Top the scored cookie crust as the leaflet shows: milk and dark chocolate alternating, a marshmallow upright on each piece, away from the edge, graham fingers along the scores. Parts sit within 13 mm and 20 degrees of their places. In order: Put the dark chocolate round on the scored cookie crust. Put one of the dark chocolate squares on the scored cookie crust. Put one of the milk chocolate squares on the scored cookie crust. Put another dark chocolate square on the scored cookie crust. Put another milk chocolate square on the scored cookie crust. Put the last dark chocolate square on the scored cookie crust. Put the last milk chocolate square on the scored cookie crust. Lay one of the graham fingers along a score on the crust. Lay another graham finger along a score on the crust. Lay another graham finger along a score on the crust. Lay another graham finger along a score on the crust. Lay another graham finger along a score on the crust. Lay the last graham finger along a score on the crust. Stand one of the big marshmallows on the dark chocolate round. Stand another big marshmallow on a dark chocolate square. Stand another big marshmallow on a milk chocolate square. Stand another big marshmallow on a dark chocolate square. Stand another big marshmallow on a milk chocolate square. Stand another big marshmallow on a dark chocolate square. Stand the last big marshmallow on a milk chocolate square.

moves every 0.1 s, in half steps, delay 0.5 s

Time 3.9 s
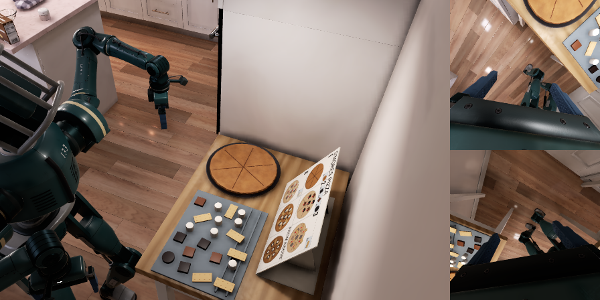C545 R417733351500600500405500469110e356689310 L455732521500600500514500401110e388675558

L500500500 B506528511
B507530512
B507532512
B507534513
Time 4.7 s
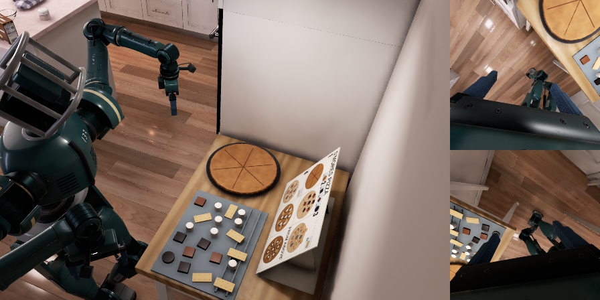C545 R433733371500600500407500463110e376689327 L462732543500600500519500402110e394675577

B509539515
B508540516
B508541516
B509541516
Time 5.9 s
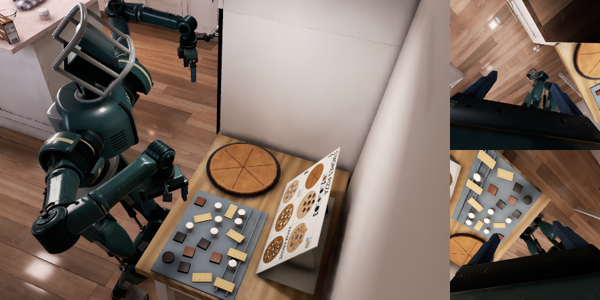C545 R468733422500600500412500452110e415689369 L474732596500600500532500405110e402675619

B507533513
B507532513
B506529512
B506527510
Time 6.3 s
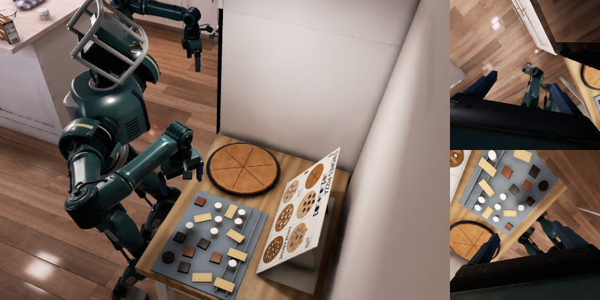C545 R480733443500600500415500447110e431689390 L477732617500600500537500407110e404675638

B506524509
B505522509
B504520508
B504518507
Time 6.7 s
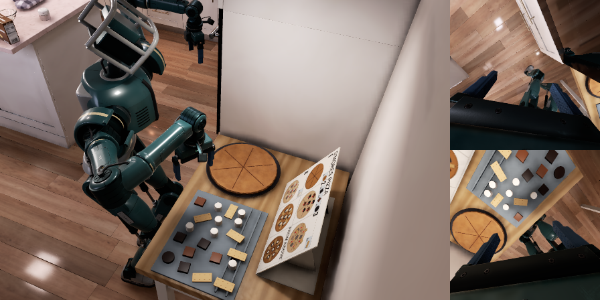C545 R487733457500600500417500444110e439689401 L478732631500600500540500408110e405675648

B504514506
B503511505
B502508503
B501506502
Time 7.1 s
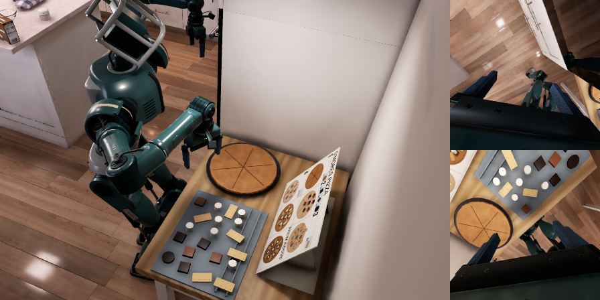C545 R493733471500600500419500442110e448689414 L479732645500600500543500410110e405675660

hold
hold
hold
E496499
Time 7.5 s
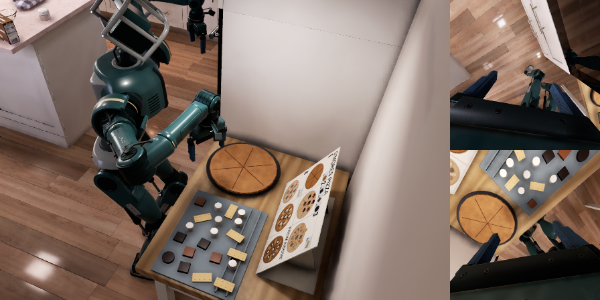C545 R496733477500600500420500441110e451689419 L479732651500600500544500410110e405675664

E477496
E446492
E413487
E391484
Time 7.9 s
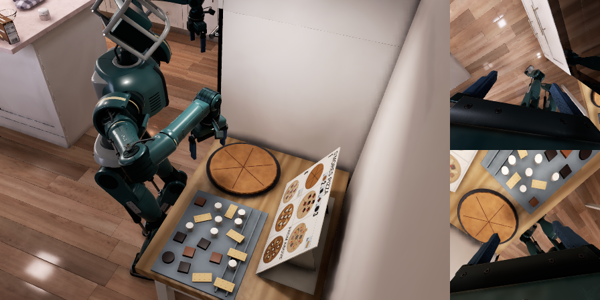C545 R497733479500600500420500440110e452689420 L479732653500600500545500410110e405675666

E388483
E405486
E438491
hold
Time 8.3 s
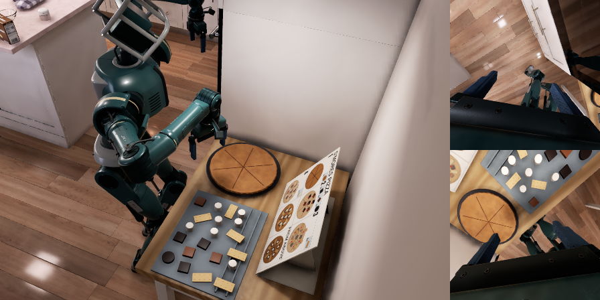C545 R497733479500600500420500440110e452689420 L479732653500600500545500410110e405675666

hold
hold
hold
hold
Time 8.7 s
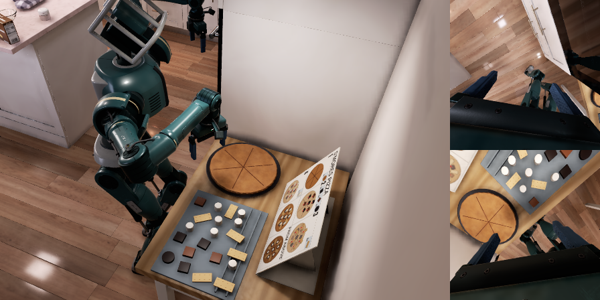C545 R497733479500600500420500440110e452689420 L479732653500600500545500410110e405675666

hold
R497504495500500500460
R493510485500500500460
R484524464500500500460
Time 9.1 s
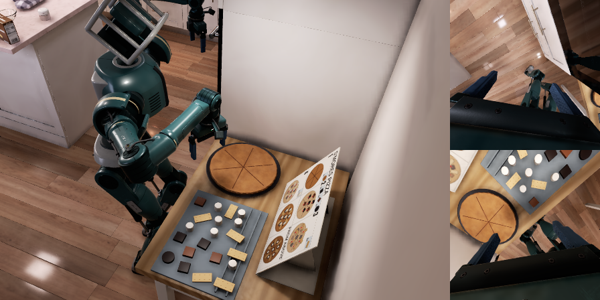C545 R497733479500600500420500440110e452689420 L479732653500600500545500410110e405675666

R474538442500500500460
R460558415500500500463
R449572392
R442582379
R441586374
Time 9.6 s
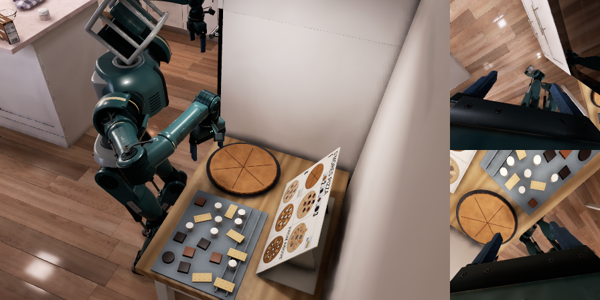C545 R496735477500600500420500440094e450690419 L479732653500600500545500410110e405675666

R440588370e361578511
R440586370
R441584375
R444580381e416532530
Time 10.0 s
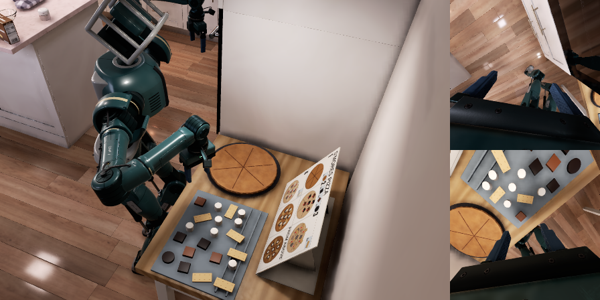C545 R487748458500600500420500440058e433703412 L479732652500600500545500410110e405675666

R455564401e444524524
R465550423
R479532449
R488518472
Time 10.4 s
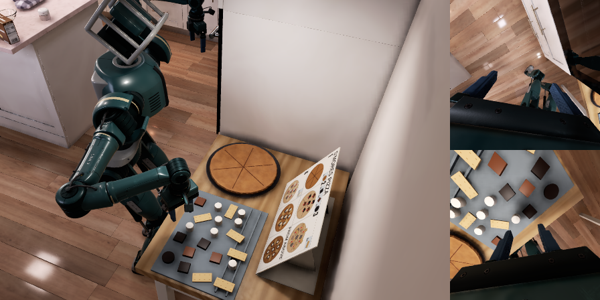C545 R473768427500600501420500440052e399721415 L479732652500600500545500410110e405675666

R497510486
R499506496
R500504500
hold
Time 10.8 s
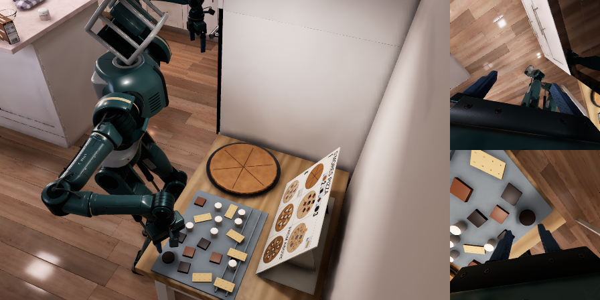C545 R465779412499600501420500440052e391724418 L479732652500600500544500410110e405675666

hold
hold
R507514503500500498500
R509528504
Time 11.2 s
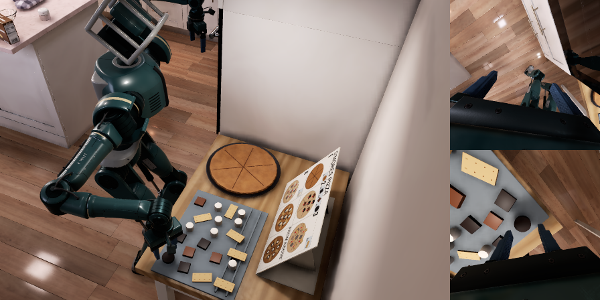C545 R464781409500600500420500440052e390724419 L479732653500600500545500410110e405675666

R507532503
R502528500e504504499
R500520500e502508502
R500512500
hold
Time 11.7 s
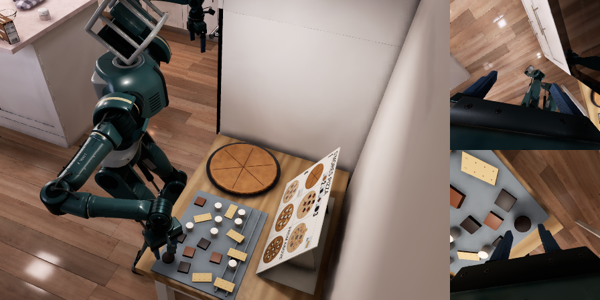C545 R465783410500600500420500440052e391724418 L479732653500600500545500410110e405675666

hold
R500500500
hold
R500502500502500500497
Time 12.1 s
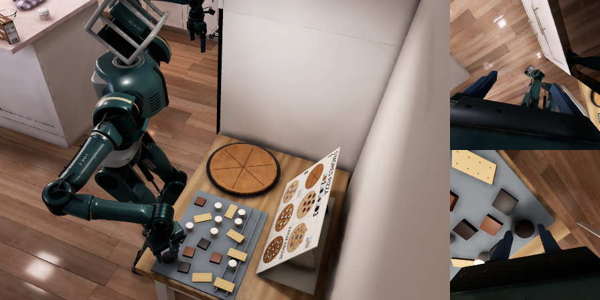C545 R465789410500600500420500440052e391724418 L479732653500600500545500410110e405675666

R500504500502500500496
R500508500
R500510500
R500510500
R500510500
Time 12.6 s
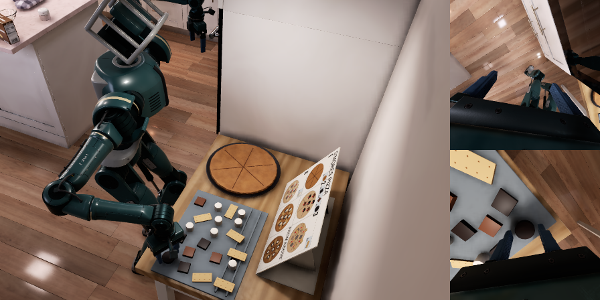C545 R465789410500600500420500440052e391724418 L479732653500600500544500410110e405675666

R500510500
R500510500
R500500500
hold
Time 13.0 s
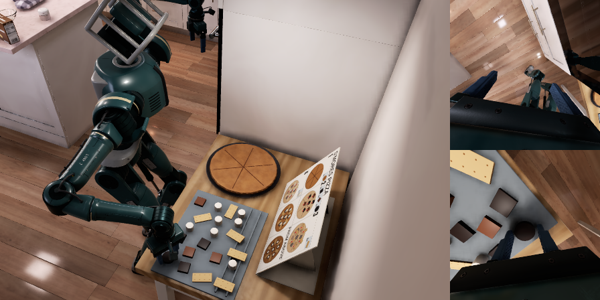C545 R465791410500600501420501440048e391724418 L479732653500600500544500410110e405675666

hold
hold
hold
hold
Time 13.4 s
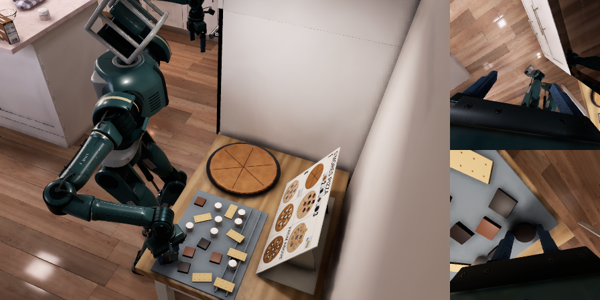C545 R466792410501600500420500440048e392724418 L479732653500600500545500410110e405675666

R500500500500500502497
R500498500
R500498502500500502497
R500496502
R500488500500500500497
R500478500
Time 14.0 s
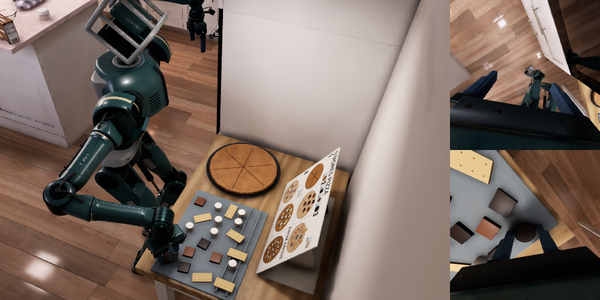C545 R466792410500600501420500440046e392724418 L479732653500600500545500410110e405675666

R503466505500500500497
R509460512
R523468530e515498493
R536480554e534496487
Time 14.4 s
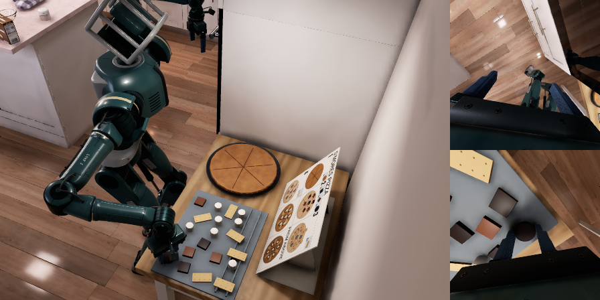C545 R466790410499600501420500440041e392723418 L479732653500600500545500410110e405675666

R554486581e559484477
R566488601
R574492611
R578496618
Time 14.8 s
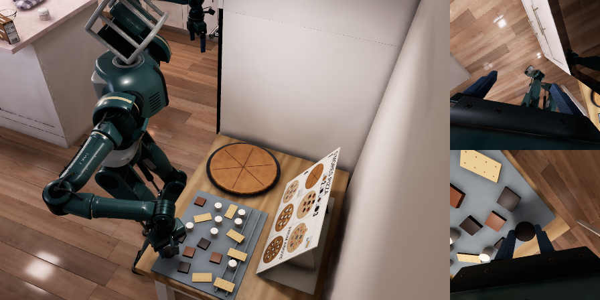C545 R468783413499600501420500440040e393723417 L479732653500600500545500410110e405675666

R579500622
R581500624
R581500622
R581500622
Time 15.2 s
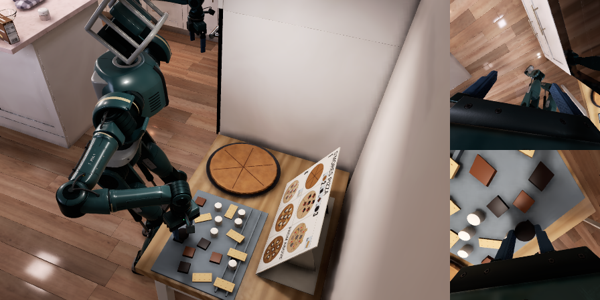C545 R479781430499600500420499440040e403719413 L479732652500600500544500410110e405675666

R581500622
R583500622
R585500621e627486588
R583500622
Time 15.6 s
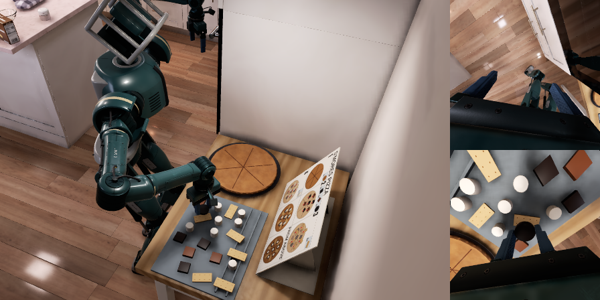C545 R495781455499600500420499440040e433708411 L479732652500600500544500410110e405675666

R578502616500500498500
R574506611
R562508591
R547508568
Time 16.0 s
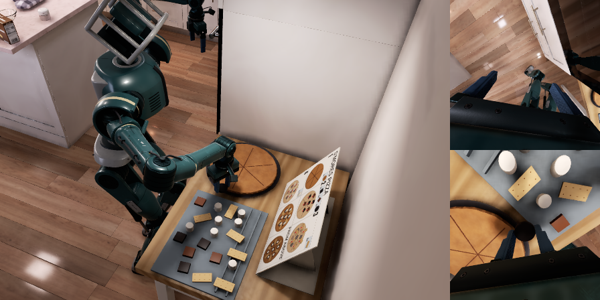C545 R514781484499600500420499440040e471701429 L479732652500600500544500410110e405675666

R532508544
R519508525
R510508510
R505506503
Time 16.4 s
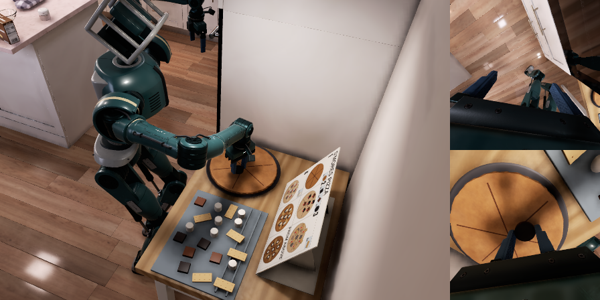C545 R528781505499600500420499440040e486702445 L479732653500600500545500410110e405675666

R500504500
hold
hold
hold
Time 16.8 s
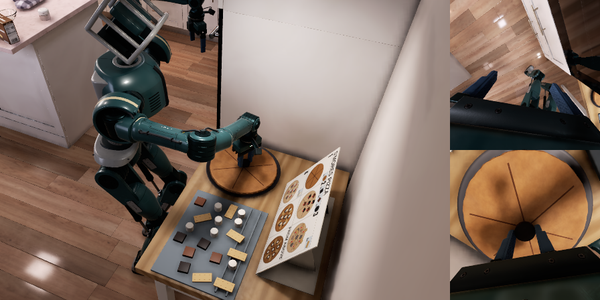C545 R534783513499600500420499440040e492705455 L479732653500600500545500410110e405675666

R496508499
R491514498
R491516498
R498512498
R500508500
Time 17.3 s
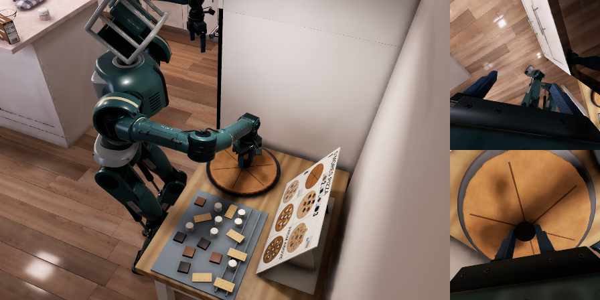C545 R534784513499600500420500440040e492705456 L479732653500600500545500410110e405675666

hold
hold
hold
R500502500500500498500
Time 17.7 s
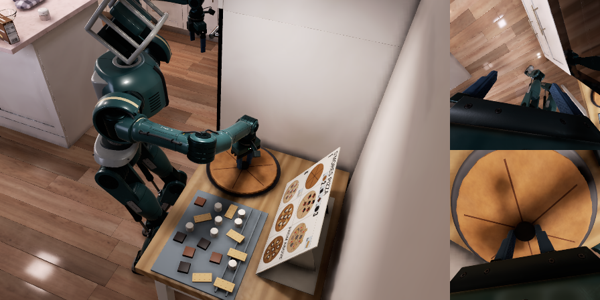C545 R532786513499600500420500440040e492706455 L479732652500600500545500410110e405675666

R500506500
R500508500
R500510500
R500510500
R500500500
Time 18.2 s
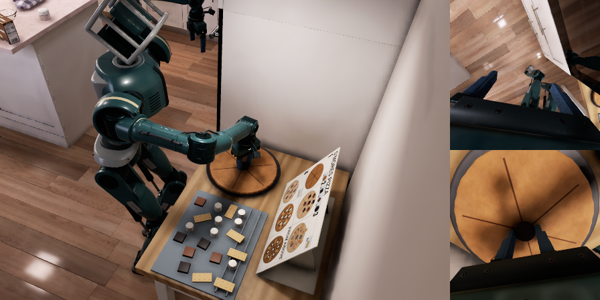C545 R532787513500600500420500440040e492707455 L479732653500600500544500410110e405675666

hold
hold
hold
hold
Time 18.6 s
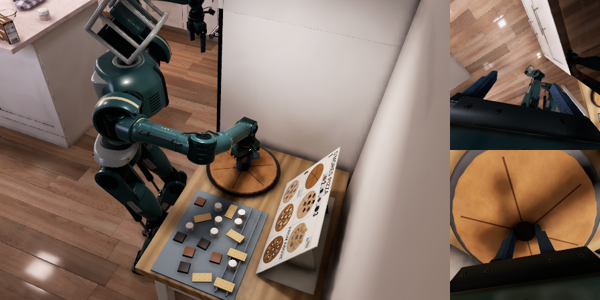C545 R532789513500600500420500440040e492708455 L479732653500600500544500410110e405675666

hold
R500500500502502500508
R500498500
R500488500500500500500
R500476500
R497466496
R491462488500504500497
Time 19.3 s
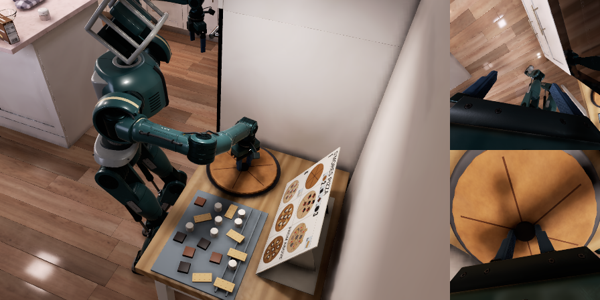C545 R532788513500600500419501441044e492708455 L479732653500600500545500410110e405675666

R479474470500512502496
R465490450500518502500
R447500425500526500500
R434500408500532500500
